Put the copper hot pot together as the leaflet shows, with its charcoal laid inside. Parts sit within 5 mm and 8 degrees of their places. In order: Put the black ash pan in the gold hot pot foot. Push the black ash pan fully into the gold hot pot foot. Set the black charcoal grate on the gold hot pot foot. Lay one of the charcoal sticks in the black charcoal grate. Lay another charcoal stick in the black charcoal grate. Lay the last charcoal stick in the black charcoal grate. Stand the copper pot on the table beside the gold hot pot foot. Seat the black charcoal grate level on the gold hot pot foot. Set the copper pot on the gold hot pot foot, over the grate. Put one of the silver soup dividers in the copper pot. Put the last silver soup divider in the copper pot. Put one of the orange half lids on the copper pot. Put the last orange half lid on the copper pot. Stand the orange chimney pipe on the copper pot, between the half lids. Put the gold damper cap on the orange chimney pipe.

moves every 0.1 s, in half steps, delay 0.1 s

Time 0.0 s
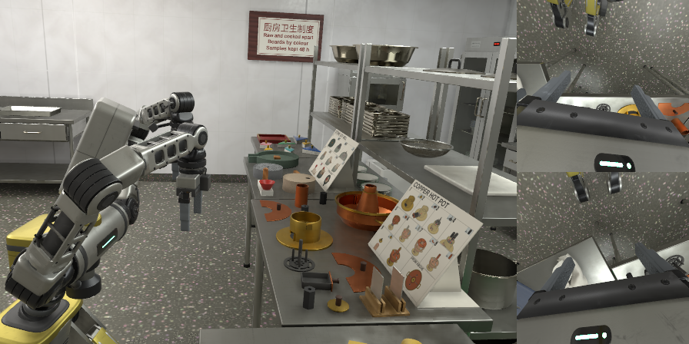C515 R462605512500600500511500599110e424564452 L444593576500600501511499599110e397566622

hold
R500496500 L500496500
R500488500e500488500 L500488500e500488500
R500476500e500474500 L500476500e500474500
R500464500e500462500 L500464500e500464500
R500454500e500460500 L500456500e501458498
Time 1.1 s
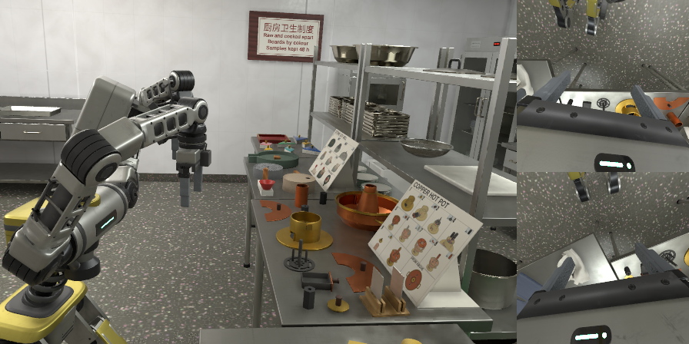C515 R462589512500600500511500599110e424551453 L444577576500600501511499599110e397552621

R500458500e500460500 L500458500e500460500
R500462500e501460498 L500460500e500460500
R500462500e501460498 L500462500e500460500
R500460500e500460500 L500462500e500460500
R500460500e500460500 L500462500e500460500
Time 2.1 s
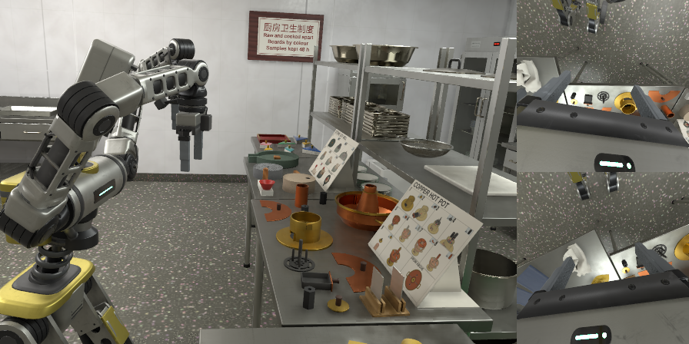C515 R462566512500600500511500599110e424526453 L444554576500600501511499599110e397528621

R500476500e501466496 L500478500e501468506
Re501482498 L500488500
hold
hold
R500496500
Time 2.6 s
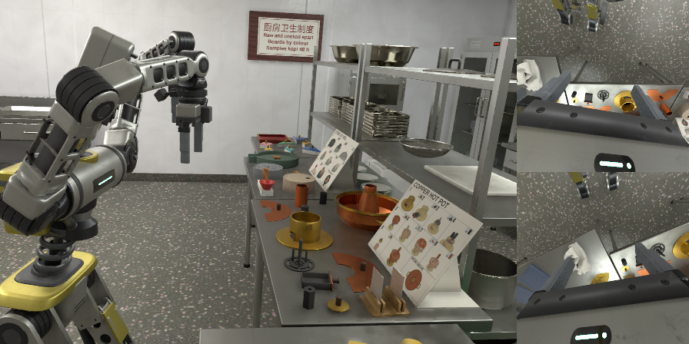C515 R462563512500600500511500599110e424522452 L444551576500600501511499599110e397524622

hold
L500500500
B500500502
R500500500 B501500508
B502500515
B503500521
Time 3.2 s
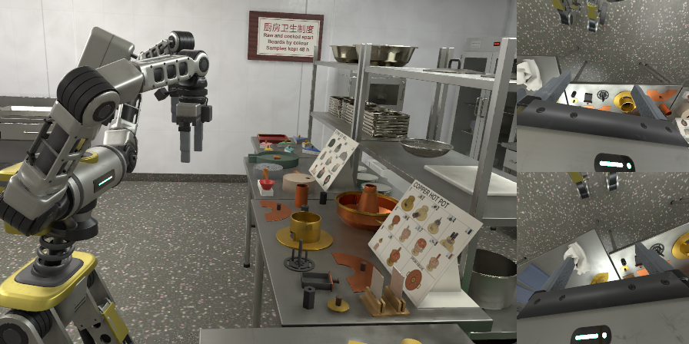C515 R462563513500600500510500600110e425522453 L444551576500600501510499600110e396524622

B504500527
B505500534
L499500502 B506500540
R500500503 B506500545
B507501550
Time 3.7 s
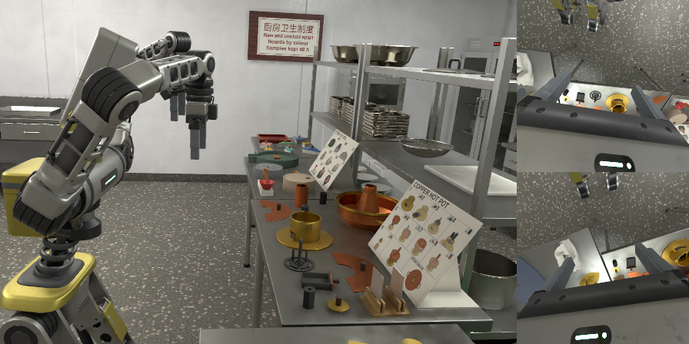C515 R465563522500600500499500600110e435522458 L440551583500600501499499600110e387524623

B508501556
B508500561
B509500565
B509501569
B510501573
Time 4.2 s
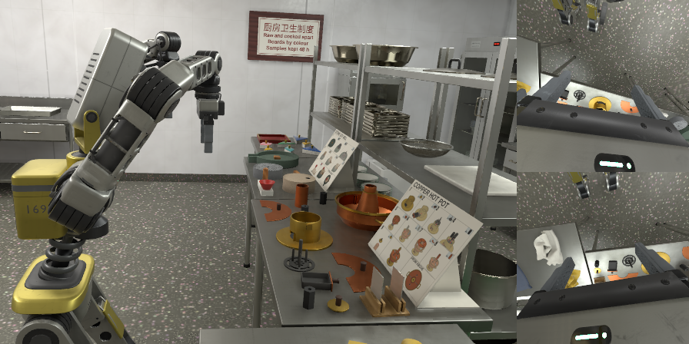C515 R467563541500600500477500597110e452522472 L430551595500600501477499597110e369524623

B510501576
B511501579
B511501581
L499500502 B512500583
B512501584
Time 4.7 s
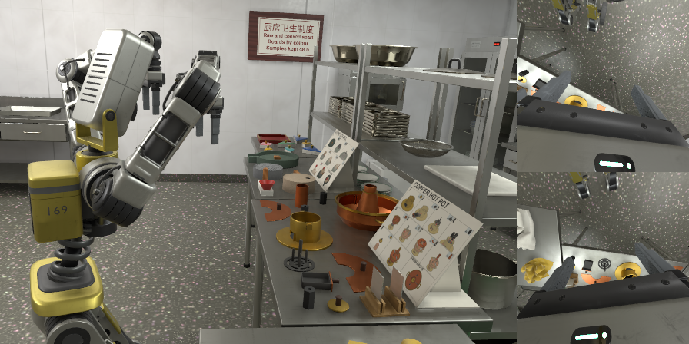C515 R464563567500600500450500587110e469522496 L412551608500600501450499587110e346524617

B512501585
R499500502 B511501585
B511501585
B511501584
B512501582
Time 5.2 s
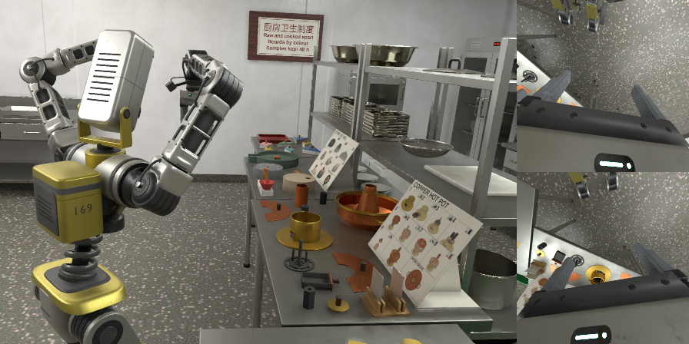C515 R452563592500600500425500566110e479522527 L390551615500600501425500566110e324524602

B511501580
B511501579
B510500576
B510500572
B509501569
